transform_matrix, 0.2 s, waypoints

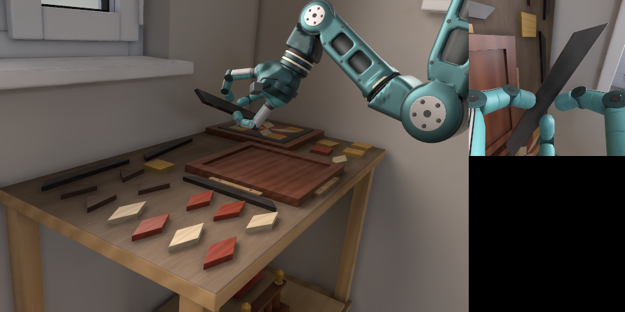R 472 184 143, 73 40 -56, 65 -14 75, 25, tips 0 -24 137, 17 10 135, -17 10 135. Base. Camera -275 598 308, 83 -47 -30, -47 -88 8
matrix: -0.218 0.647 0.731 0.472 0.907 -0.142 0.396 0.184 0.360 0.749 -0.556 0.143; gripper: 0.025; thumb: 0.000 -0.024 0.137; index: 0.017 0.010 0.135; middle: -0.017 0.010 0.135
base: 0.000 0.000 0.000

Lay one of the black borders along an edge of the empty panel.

matrix: -0.471 0.520 0.713 0.454 0.880 0.219 0.421 0.185 0.062 0.826 -0.560 0.139; gripper: 0.010; thumb: 0.000 -0.018 0.134; index: 0.017 0.006 0.134; middle: -0.016 0.006 0.133
